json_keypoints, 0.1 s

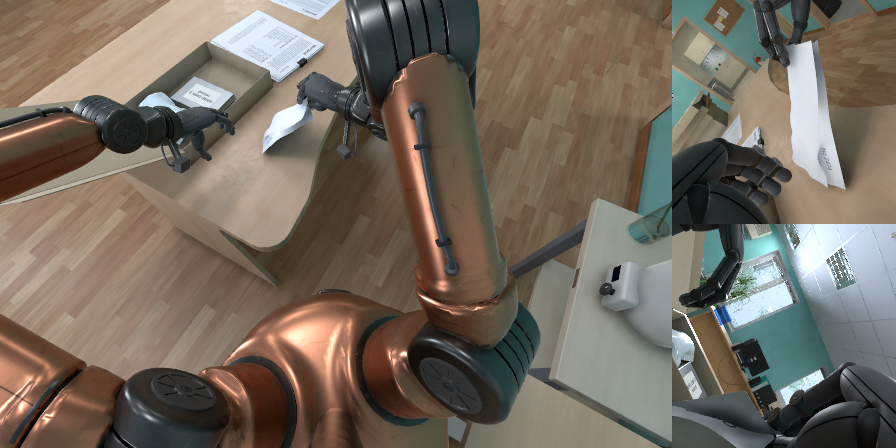R 578 -89 915, 63 31 -71, 44 61 66, 0, tips 14 32 105, 18 43 106, 3 40 106, -10 38 102. L 536 106 885, 12 -12 -98, -65 74 -18, 60, tips 12 -3 104, 18 -76 105, 3 -75 105, -11 -76 102. Camera 41 -16 1401, 43 -12 -90, -26 -97 0
{"right": {"points": [501.7, -126.4, 1000.1, 573.2, -95.3, 908.3, 582.0, -83.0, 921.5], "thumb": [13.6, 31.9, 105.4], "index": [18.2, 42.8, 105.6], "middle": [3.3, 40.1, 105.8], "ring": [-10.4, 38.3, 102.5]}, "left": {"points": [520.8, 121.2, 1002.8, 509.5, 135.6, 877.6, 561.9, 76.8, 891.7], "thumb": [12.4, -2.9, 104.3], "index": [18.1, -75.7, 105.1], "middle": [3.2, -75.3, 105.2], "ring": [-10.6, -75.8, 102.1]}}

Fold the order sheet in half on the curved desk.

{"right": {"points": [487.0, -145.0, 969.1, 564.5, -107.0, 885.2, 572.4, -96.0, 899.9], "thumb": [12.8, 39.1, 102.5], "index": [17.9, 39.0, 104.1], "middle": [3.7, 38.3, 104.7], "ring": [-10.4, 38.2, 102.5]}, "left": {"points": [520.7, 120.9, 1002.6, 509.5, 135.3, 877.5, 561.7, 76.6, 891.5], "thumb": [12.4, -2.5, 104.3], "index": [18.1, -75.8, 105.1], "middle": [3.3, -76.1, 105.2]}}
